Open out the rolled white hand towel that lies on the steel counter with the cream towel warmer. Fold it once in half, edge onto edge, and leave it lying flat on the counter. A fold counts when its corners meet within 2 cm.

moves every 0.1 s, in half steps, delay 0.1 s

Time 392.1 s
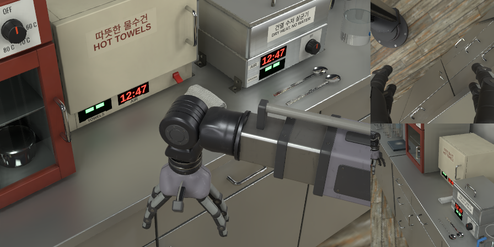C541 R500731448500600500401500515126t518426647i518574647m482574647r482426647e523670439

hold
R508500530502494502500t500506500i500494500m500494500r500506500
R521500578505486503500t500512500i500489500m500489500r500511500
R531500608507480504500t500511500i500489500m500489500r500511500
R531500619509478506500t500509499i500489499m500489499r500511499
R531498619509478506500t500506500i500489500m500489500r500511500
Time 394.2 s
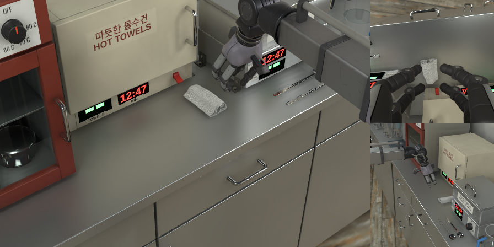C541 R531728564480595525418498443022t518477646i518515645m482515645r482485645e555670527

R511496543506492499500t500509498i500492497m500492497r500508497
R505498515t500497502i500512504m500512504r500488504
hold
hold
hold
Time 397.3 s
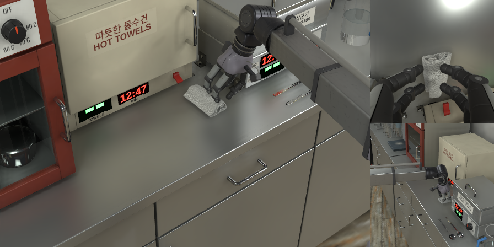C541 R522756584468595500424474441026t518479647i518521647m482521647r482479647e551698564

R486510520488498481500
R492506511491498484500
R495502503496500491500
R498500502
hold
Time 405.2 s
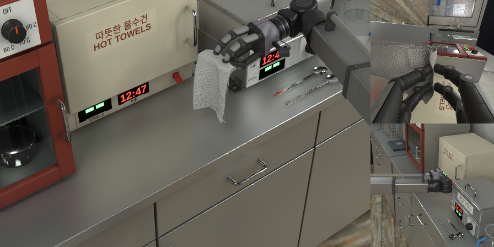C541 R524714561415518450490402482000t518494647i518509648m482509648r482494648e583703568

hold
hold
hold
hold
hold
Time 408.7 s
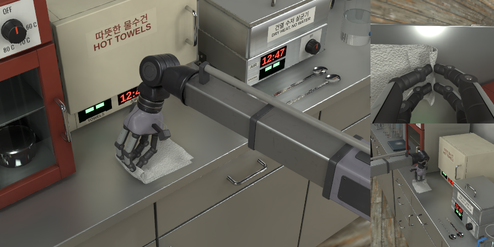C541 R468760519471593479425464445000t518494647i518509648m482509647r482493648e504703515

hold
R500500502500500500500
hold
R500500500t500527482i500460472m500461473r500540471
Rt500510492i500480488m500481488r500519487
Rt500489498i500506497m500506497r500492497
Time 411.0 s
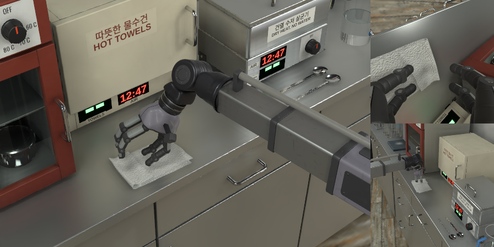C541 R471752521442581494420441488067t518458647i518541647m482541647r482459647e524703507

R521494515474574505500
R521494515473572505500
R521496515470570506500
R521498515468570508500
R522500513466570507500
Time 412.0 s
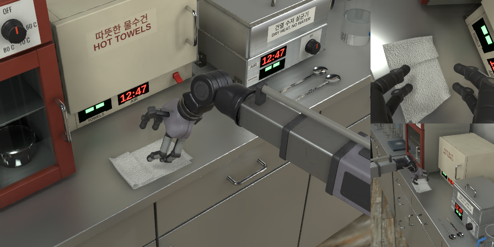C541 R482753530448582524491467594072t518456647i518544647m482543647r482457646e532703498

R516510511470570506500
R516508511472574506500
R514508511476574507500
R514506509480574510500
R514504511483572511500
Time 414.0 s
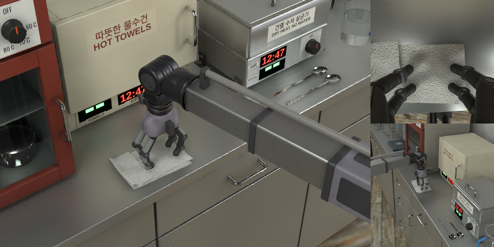C541 R484764531499600501582500557060t518462647i518538646m482536646r482463646e503703514

R500500500
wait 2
Rm500502500
R500502500
R500504500
hold
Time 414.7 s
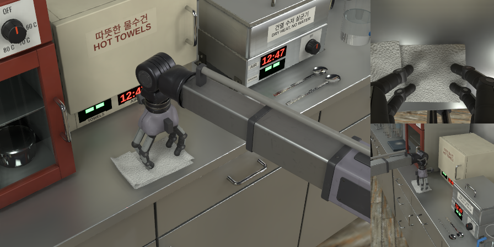C541 R484764531500600500583500556061t518462647i518538646m482538646r482462646e503703514

hold
Ri500500501
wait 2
R512502509498484500500
R523502515498468502500m500502501
R528502520500464502500i500501501
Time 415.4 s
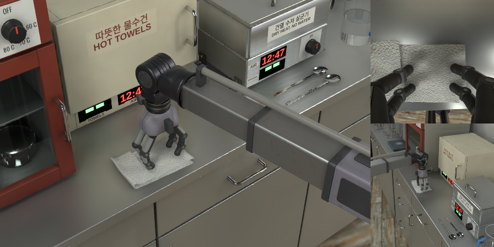C541 R486764532501600500578499563059t518462647i518536646m482538646r482462646e505703515

R528502520500462502500r500501501
R529502518498462502500i500503501
R529502518498464500500i500504501m500504501
R528502520500462500500i500505501
R528502520500462502500
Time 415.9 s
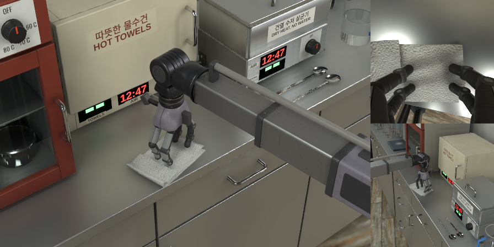C541 R494764536501600500552500586058t518462647i518535646m482537646r482461647e511703519

R529502518500464502500i500505501m500504501
R531502519500462500500i500505501
R529502518500462500500i500505501r500502500
R529502518498462500500m500505501
R532502521498462500500i500504501
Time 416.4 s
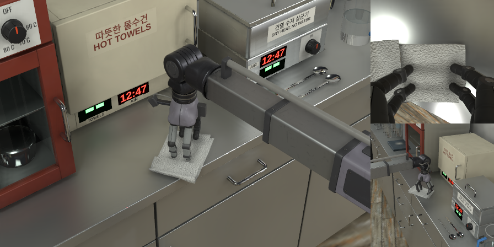C541 R501764540500600501520499598061t518462647i518538646m482537647r482462647e518703522

R534502521500462502500
R534502521500462502500
R534502521498462500500
R536502522498462500500
R533502519498464500500m500503501
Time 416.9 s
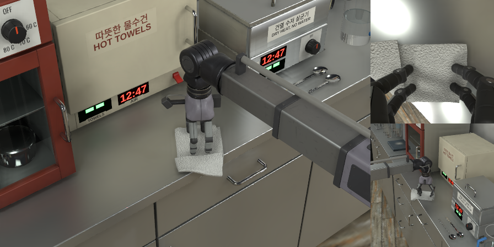C541 R510764545500600501484499599062t518462647i518540647m482539647r482463646e527703526

R531502517498462500500i500501501r500500501
R528502512498462500500i500500501
R522502504498462500500i500499501m500502501r500499501
R515502497498464498500
R512502492498470498500i500496500m500501500
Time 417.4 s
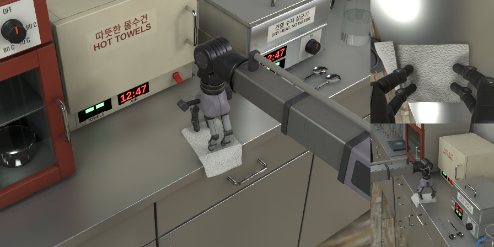C541 R517764548499600501452499587065t518462647i518542647m482540647r482464646e533703527

R510502492496478499500i500495500r500497501
R506502493496488499500m500499500
Ri500495500r500495501
Ri500494501m500498501
Ri500494501m500497501r500494501
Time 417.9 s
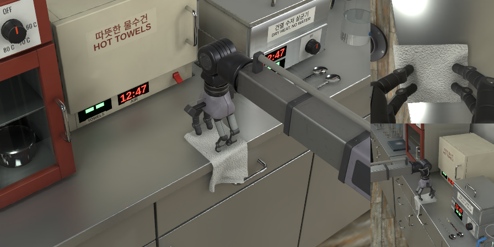C541 R519764546499600501441499580062t518462647i518540647m482541647r482465646e534703526

hold
Ri500495500m500497500r500494501
Rt501499500m500497500r500494501
Rm500497500r500494501
Rm500497500r500494501
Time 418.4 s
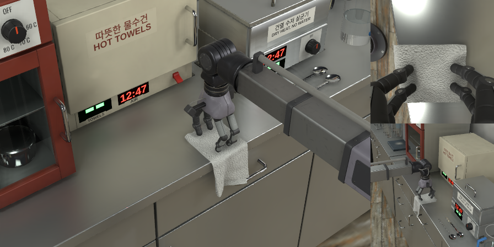C541 R519764546499600501440499580060t519462647i518537647m482539647r482463646e534703526

Rr500494501
hold
hold
Rt499500500
Rr500495501
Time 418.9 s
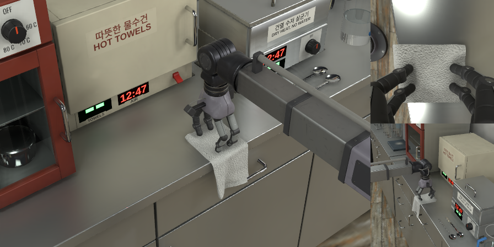C541 R519764546500600501440499580060t519462647i518537646m482538646r482462646e534703526

Ri500498501
hold
Ri500499501
Rm500499501
hold
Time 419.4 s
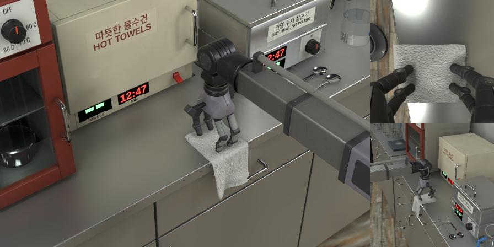C541 R519764546499600500440499580060t518462647i518537647m482537646r482461646e534703526

Rr500496501
hold
Rm500500501
Ri500500501
Rt500501500
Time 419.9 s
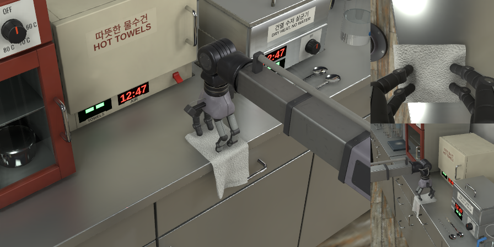C541 R519764546499600501440499580060t518462647i518537647m482538647r482461647e534703526

hold
R494502507r500497501
R480502527
R466502546i500502500m500502500
R460502555
R458502557i500505500m500506500r500503500
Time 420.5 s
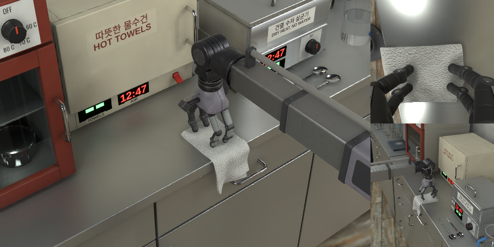C541 R514764553500600500441500580056t518463647i518534646m482533646r482456647e528703534

R457502559t500499500i500506501m500508501r500505500
R456502556500498500500i500506501m500508501r500505500
R453502548500492500500i500506501m500508501r500505500
R452502535500484500500i500506501m500507501r500505500
R451502518500472500500m500507501
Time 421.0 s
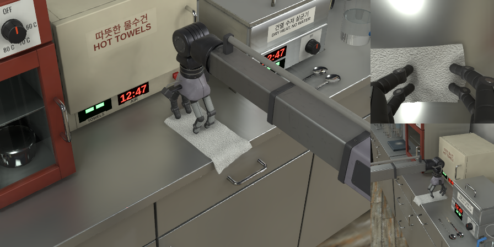C541 R502764566500600500436500577060t518462647i518537646m482538646r482461647e517703546

R452502504500464500500i500505501
R452502494500460500500
R453502490498460500500
R456502487498462500500i500502501m500503501
R454502484498460500500i500501501m500502501
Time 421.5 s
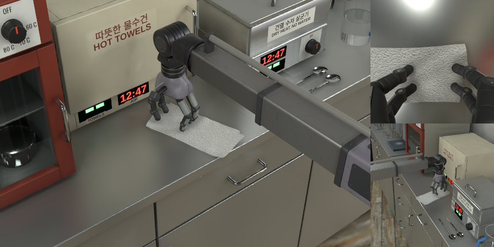C541 R491764565500600501414499551063t518462647i518540646m482540647r482464646e507703545

R453502482498460500500r500499501
R453502482498462500500i500500501m500501501
R453502478498460500500i500500501r500498501
R454502474498460498500i500500501m500501500
R457502471498460498500i500500501r500499500
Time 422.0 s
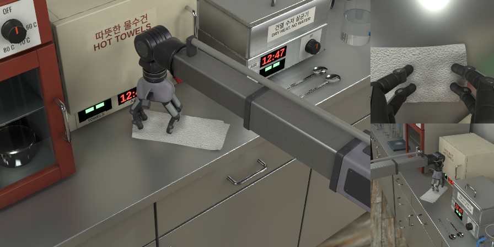C541 R479764559500600501401500517062t518462647i518539647m482539647r482462647e496703541

R461502470498462500500r500499500
R464502466498462500500i500501501
R465502462500460500500
R467502461500460498500
R469502461500460498500
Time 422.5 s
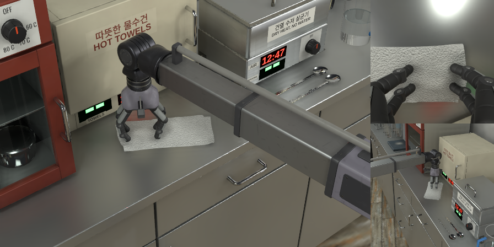C541 R471764550499600500402499481060t518462647i518537647m482538647r482462647e489703533

R474502460498460498500i500502500
R476502456498460498500
R481502455500460498500
R485502456500464500500i500502501
R488502461500470500500
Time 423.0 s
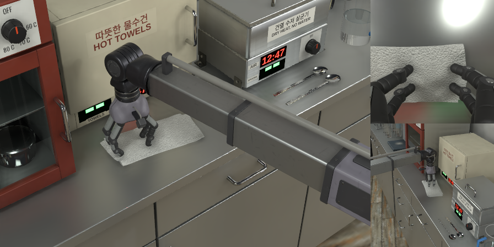C541 R465764539499600500414499448060t518462647i518538646m482538646r482461647e484703523

R493502474500480498500i500502501r500501500
R497502487498490498500
hold
R498502498500498500500
hold
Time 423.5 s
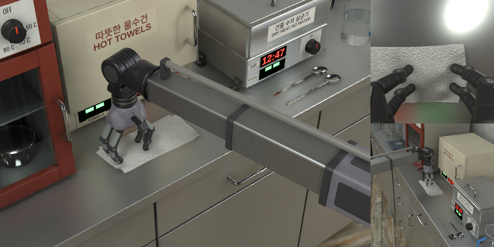C541 R465764536499600500419499441060t518462647i518538646m482538646r482462646e484703520

hold
R498500498514500509500
R501496494529500518500t500501500r500501501
R501490494534500523500
R501484496534500525500t500503500i500499501m500497500r500503500
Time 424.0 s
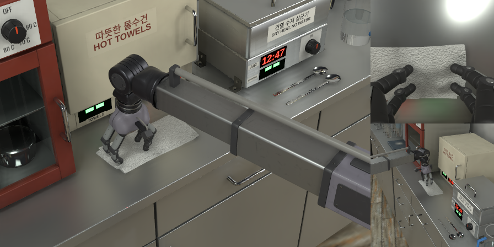C541 R465763535488598516419500441061t518462646i518538647m482540647r482462647e491703510

R504476499532508525500t500508500i500492500m500491500r500508500
R506474501523518525500t500512500i500488500m500488500r500512500
R506482511509532524500t500512500i500488500m500488500r500512500
R509492518496546522500t500505500i500489500m500489500r500506500
R510496522487554522500t500505500i500494500m500494500r500505500
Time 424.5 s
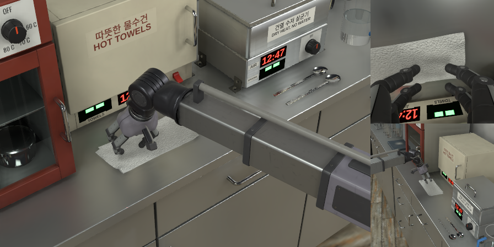C541 R466758538474590535409489461035t518475647i518526647m482527647r482475647e501703501

R510498522485556523500t500501500i500498499m500498499r500502499
R510498522485554523500t500513496i500484494m500484494r500518494
R510498522485554521500t500501500i500499500m500498500r500502500
R510500522483554521500t500507498i500489497m500489497r500510497
R508500522483554521500t500495502i500507503m500506503r500493503
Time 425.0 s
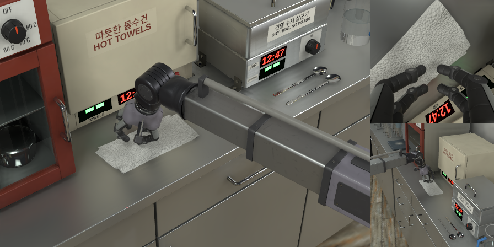C541 R468758544473589536407467514020t518481645i518517645m482517645r482483645e504703506

R510500522485554521500
R510498522485554521500i500507502r500493502
R510500522483554523500
R508500522483554521500m500501500
R506500520488544518500
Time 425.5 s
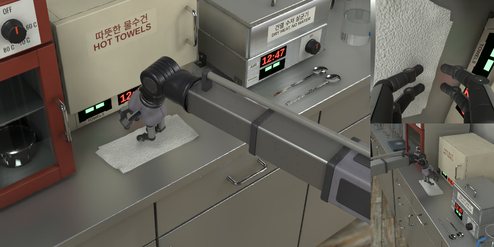C541 R471758550473589536435456561028t518478647i518522647m482522647r482478647e506703511

R505500513491530512500
R503500507494516507500
hold
hold
hold
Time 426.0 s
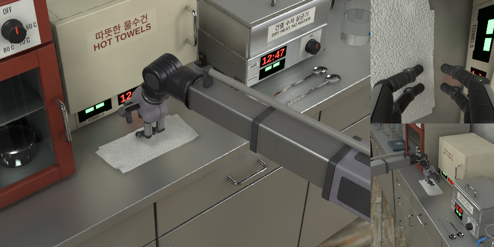C541 R472758552473589536447455572028t518478647i518522647m482522647r482478647e506703513

R496512509490498490500
R494524519477498481500
R492526519472500480500
R496520507472500480500
R500514502472500478500
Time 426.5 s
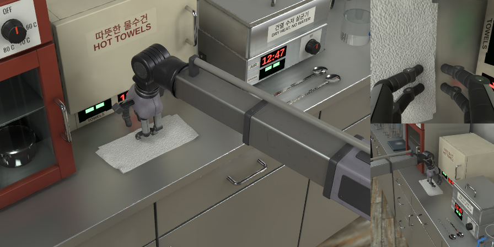C541 R471763554486597518442477578028t518478647i518522647m482522647r482478647e497703526

R499510504472500478500
R497506504477500483500
R499504504484500489500
R500502502491500494500t500497501r500498501
hold
